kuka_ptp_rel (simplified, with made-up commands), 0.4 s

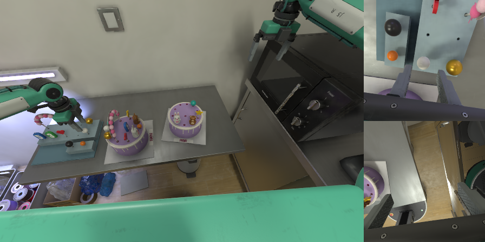R joints 103 51 -88 81 -83 103 -149, 653 -379 349, 0 1 -100, 0 -100 -1, 110. L joints 90 70 -103 103 87 -77 -53, 541 442 110, 0 1 -100, 100 7 0, 42. Torso joints 669. Base. Camera 130 -5 633, 61 -4 -79, -7 -100 0

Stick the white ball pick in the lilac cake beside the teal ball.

L: PTP_REL {A1 -3.01, A2 -0.40, A3 -0.67, A4 -0.82, A5 -1.65, A6 3.23, A7 0.04}
